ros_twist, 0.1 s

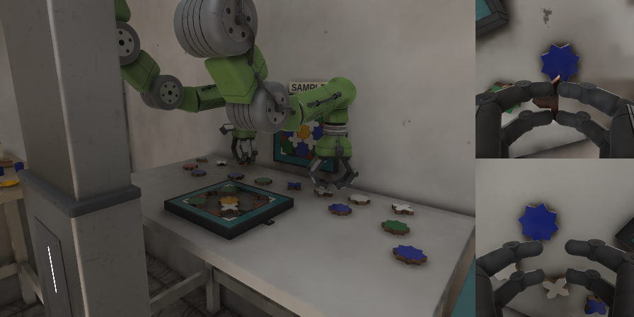R 470 -211 60, 0 0 -100, -62 79 0, 22, tips 18 -19 130, 18 19 131, -18 19 131, -18 -19 131. L 512 152 60, 1 0 -100, 38 92 1, 3, tips 18 9 130, 18 -9 130, -18 -9 131, -18 10 131. Base. Camera -309 -590 362, 70 66 -25, 68 -73 -1

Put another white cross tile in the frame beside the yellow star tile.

right_twist: {linear: {x: 0.111, y: -0.191, z: 0.002}, angular: {x: 0.00, y: 0.00, z: -0.96}}
right_gripper: {position: 0.021}
right_thumb: {thumb_x: 0.000, thumb_y: 0.000, thumb_z: 0.000}
right_index: {index_x: 0.000, index_y: 0.000, index_z: 0.000}
right_middle: {middle_x: 0.000, middle_y: 0.000, middle_z: 0.000}
right_ring: {ring_x: 0.000, ring_y: 0.000, ring_z: 0.000}
left_twist: {linear: {x: -0.172, y: -0.138, z: -0.008}, angular: {x: 0.02, y: 0.01, z: -1.29}}
left_gripper: {position: 0.000}
left_thumb: {thumb_x: 0.000, thumb_y: 0.000, thumb_z: 0.000}
left_index: {index_x: 0.000, index_y: 0.000, index_z: 0.000}
left_middle: {middle_x: 0.000, middle_y: 0.000, middle_z: 0.000}
left_ring: {ring_x: 0.000, ring_y: 0.000, ring_z: 0.000}
cmd_vel: {linear: {x: 0.000, y: 0.000}, angular: {z: 0.00}}
